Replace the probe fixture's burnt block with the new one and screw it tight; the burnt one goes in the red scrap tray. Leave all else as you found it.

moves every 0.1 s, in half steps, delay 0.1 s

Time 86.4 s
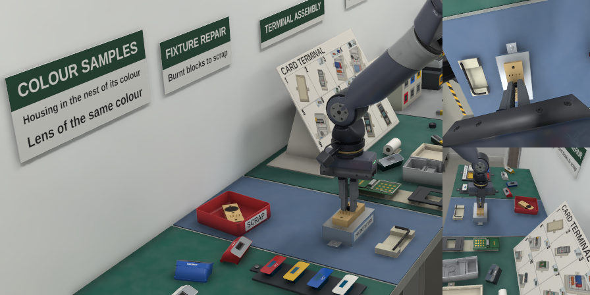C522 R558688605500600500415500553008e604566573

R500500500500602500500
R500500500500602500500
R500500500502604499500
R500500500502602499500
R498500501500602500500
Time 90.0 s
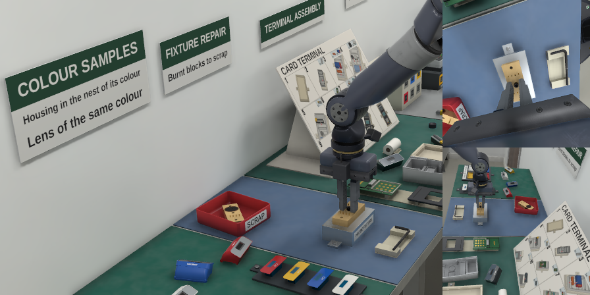C522 R558688605500600500593500463014e604566573

R500498500500398500500
R502500499500396500500
R503500501498396501500
R502498499498398501500
R500500500500400500500
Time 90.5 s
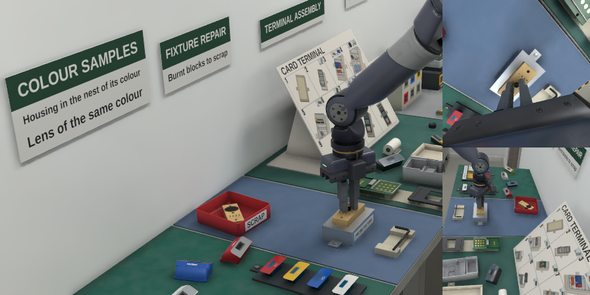C522 R558688605500600500583500556014e604566573

R500500500500398500500
R502498499500398500500
R502498499498398501500
R502500499498396501500
R501500502500396500500
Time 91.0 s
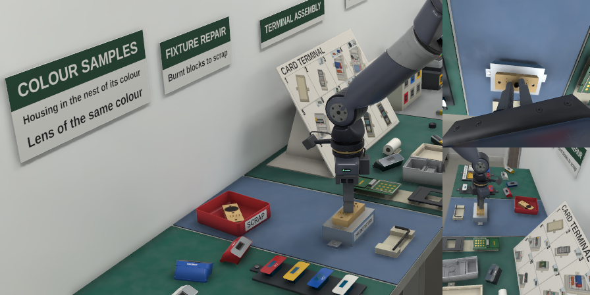C522 R558688605500600500500500600014e604566573

R500498500501398502500
R502498499499398503500
R502500499498396501500
R502500499500396500500
R500498500500396500500
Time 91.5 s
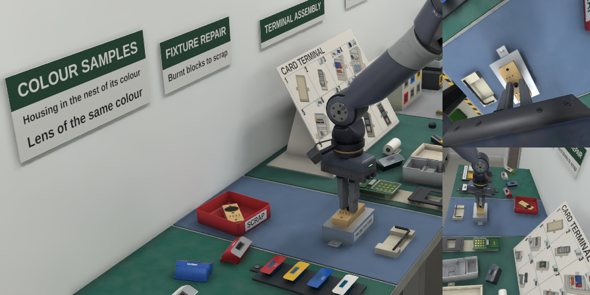C522 R558688605500600500423500564014e604566573

R502498499500398500500
R502500499500398500500
R500500500498398501500
R501498502498398501500
R503498501501406502500
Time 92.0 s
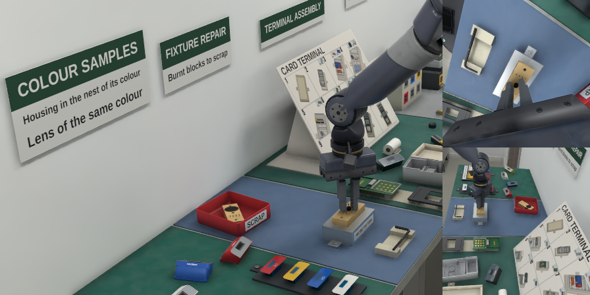C522 R557688605500600500404500472014e604566573

R502498499501442502500
hold
hold
R502500499500500500500
hold
R502500499500508500486
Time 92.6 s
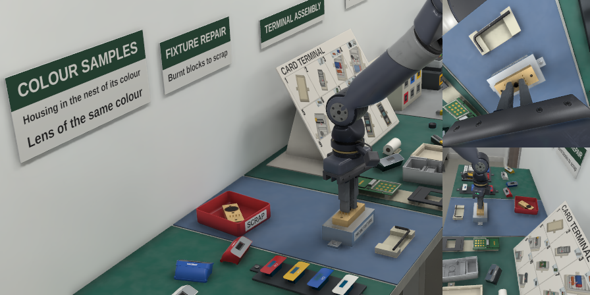C522 R558688605500600500427500432014e604566573

R500500500500544500500
R500500500500582500500
R500500500500598500500
R500500500500604500500
R500500500500602500500
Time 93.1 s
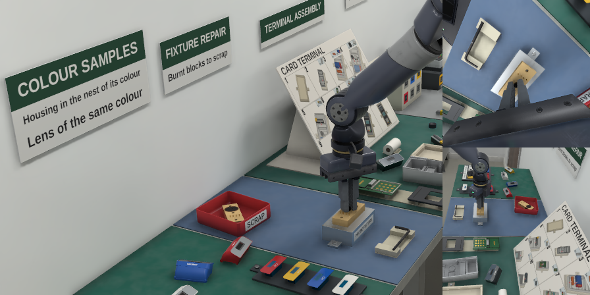C522 R558688605500600500401500488009e604566573

R500500500502602499500
R500500500502604499500
R500500500500602500500
R500500500500602500500
R500500500500602500500
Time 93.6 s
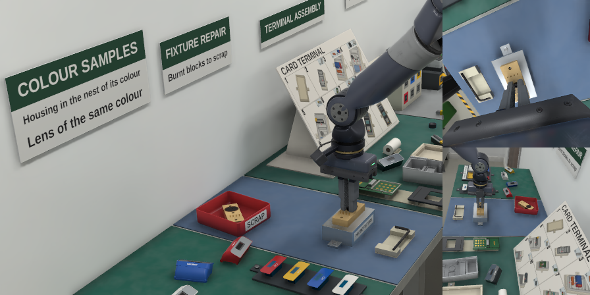C522 R558688605500600500434500575009e604566573

R500500500500604500500
R500500500500604500500
R500500500499602498500
R500500500499602498500
R500500500500604500500
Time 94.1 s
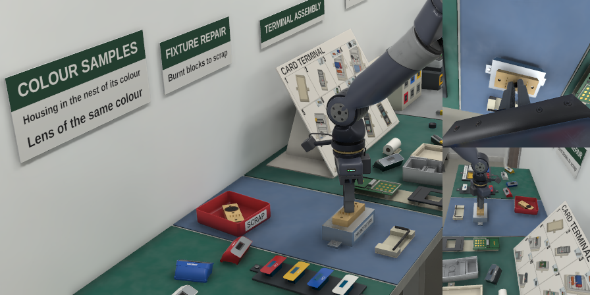C522 R558688605500600500525500597009e604566573

R500500500502602499500
R500500500502602499500
R500500500502602499500
R500500500502604499500
R500500500502602499500
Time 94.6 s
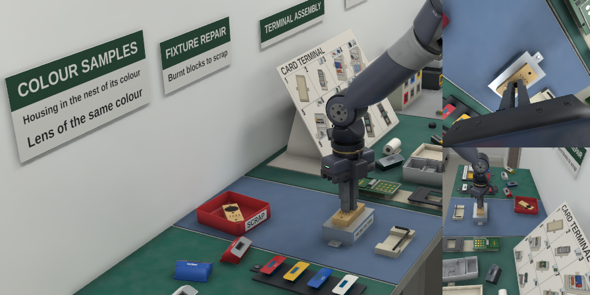C522 R558689605500600500594500534009e604566573

R500500500502604499500
R500500500502602499500
R500500500502604499500
R500500500502602499500
R500500500502604499500
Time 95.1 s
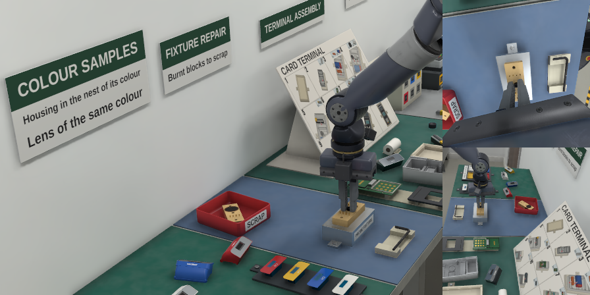C522 R558689605500600500581500441009e604566573

R500500500500604500500
R500500500500602500500
R500500500502602499500
R500500500502602499500
R500500500500596500500
